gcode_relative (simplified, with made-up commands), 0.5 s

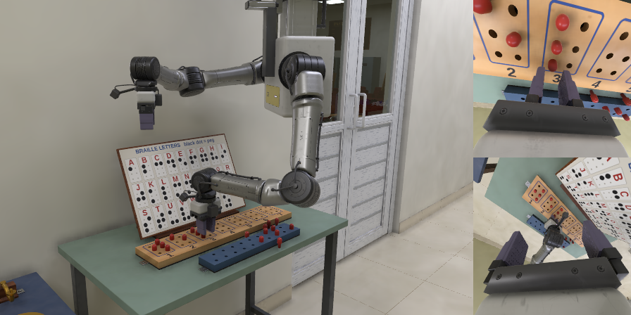R 540 177 397, 0 0 -100, 0 -100 0, 94. L 359 203 36, 0 0 -100, -82 -57 0, 26. Base. Camera 457 1499 581, -15 -96 -22, -99 15 1

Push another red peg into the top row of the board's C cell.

T2 G91 G1 X-94.4 Y26.5 Z12.8 A0.0 B0.0 C0.0 S26.4
